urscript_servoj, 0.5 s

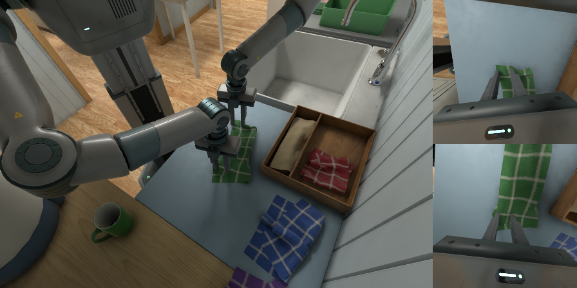R joints 67 4 -105 94 -115 75 -31, 467 85 24, 0 0 -100, 81 59 0, 30. L joints 62 53 -113 132 44 -71 39, 334 252 20, 0 0 -100, 79 61 0, 31. Torso joints 881. Base. Camera 802 -78 669, -54 25 -81, 55 83 -11
servoj([1.1729, 0.0770, -1.8390, 1.6319, -2.0045, 1.3169, -0.5359]) # right
rq_move(195) # right
servoj([1.0757, 0.9242, -1.9747, 2.3092, 0.7641, -1.2424, 0.6759]) # left
rq_move(194) # left
set_torso([0.881])
set_base([0.000, 0.000, 0.0000])

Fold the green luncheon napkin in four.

servoj([1.1565, 0.0734, -1.8489, 1.6104, -2.0202, 1.3011, -0.5449]) # right
servoj([1.0593, 0.9176, -1.9756, 2.2883, 0.7491, -1.2301, 0.6748]) # left
set_base([0.000, 0.000, 0.0001])
